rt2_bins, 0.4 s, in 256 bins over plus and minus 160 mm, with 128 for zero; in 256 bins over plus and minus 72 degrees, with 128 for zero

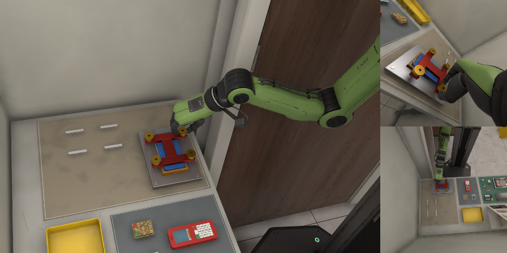R 526 -232 878, 7 -24 -97, 99 12 4, 9, tips 13 30 124, 15 63 125, 7 44 71, -10 40 63. Base. Camera 670 476 1706, -15 -65 -74, -99 10 11

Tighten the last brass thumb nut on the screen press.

0 128 127 128 151 130 96 255 129 128 128 128 128 128 128 128 124 128 129 124 128 128 128
